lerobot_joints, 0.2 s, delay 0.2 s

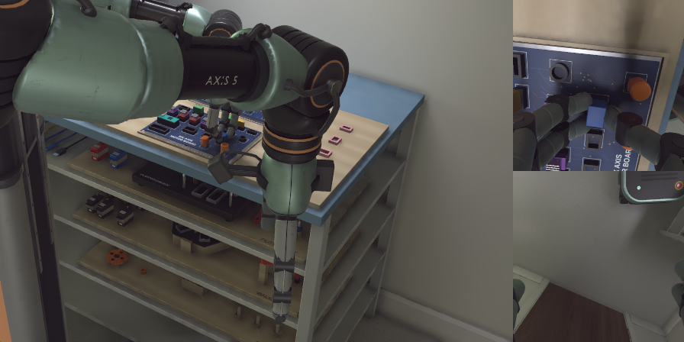R joints -24 88 132 72 -74 -46, 327 -370 1069, 0 0 -100, 0 100 0, 126, tips 0 -75 146, 12 74 147, -12 74 147. L joints -31 15 111 11 -78 69, 244 305 826, 2 4 -100, -45 -89 -4, 8, tips 0 11 144, 12 -14 145, -12 -14 146. Torso joints 877. Base. Camera 266 -969 1584, 4 83 -55, 100 0 6
{"right_j1.pos": -24.4, "right_j2.pos": 87.6, "right_j3.pos": 132.0, "right_j4.pos": 71.5, "right_j5.pos": -73.6, "right_j6.pos": -45.9, "right_grip.pos": 100, "right_thumb_x.pos": 0.0, "right_thumb_y.pos": -74.9, "right_thumb_z.pos": 145.6, "right_index_x.pos": 11.5, "right_index_y.pos": 73.6, "right_index_z.pos": 146.7, "right_middle_x.pos": -11.5, "right_middle_y.pos": 73.6, "right_middle_z.pos": 146.7, "left_j1.pos": -31.3, "left_j2.pos": 15.0, "left_j3.pos": 111.4, "left_j4.pos": 10.9, "left_j5.pos": -78.4, "left_j6.pos": 68.9, "left_grip.pos": 6, "left_thumb_x.pos": 0.0, "left_thumb_y.pos": 11.3, "left_thumb_z.pos": 143.7, "left_index_x.pos": 11.5, "left_index_y.pos": -13.5, "left_index_z.pos": 145.5, "left_middle_x.pos": -11.5, "left_middle_y.pos": -13.8, "left_middle_z.pos": 145.7, "t1.pos": 876.7, "forward.pos": 0.0, "left.pos": 0.0, "turn_left.pos": 0.0}

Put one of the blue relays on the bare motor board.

{"right_j1.pos": -23.6, "right_j2.pos": 85.9, "right_j3.pos": 132.0, "right_j4.pos": 71.0, "right_j5.pos": -75.3, "right_j6.pos": -46.4, "right_grip.pos": 100, "right_thumb_x.pos": 0.0, "right_thumb_y.pos": -74.9, "right_thumb_z.pos": 145.6, "right_index_x.pos": 11.5, "right_index_y.pos": 73.6, "right_index_z.pos": 146.8, "right_middle_x.pos": -11.5, "right_middle_y.pos": 73.6, "right_middle_z.pos": 146.8, "left_j1.pos": -31.3, "left_j2.pos": 15.3, "left_j3.pos": 111.8, "left_j4.pos": 11.2, "left_j5.pos": -78.9, "left_j6.pos": 69.0, "left_grip.pos": 0, "left_thumb_x.pos": 0.0, "left_thumb_y.pos": -12.6, "left_thumb_z.pos": 130.8, "left_index_x.pos": 11.5, "left_index_y.pos": 6.5, "left_index_z.pos": 136.5, "left_middle_x.pos": -11.5, "left_middle_y.pos": 5.3, "left_middle_z.pos": 136.7, "t1.pos": 877.2, "forward.pos": 0.1, "left.pos": 0.1, "turn_left.pos": 0.0}
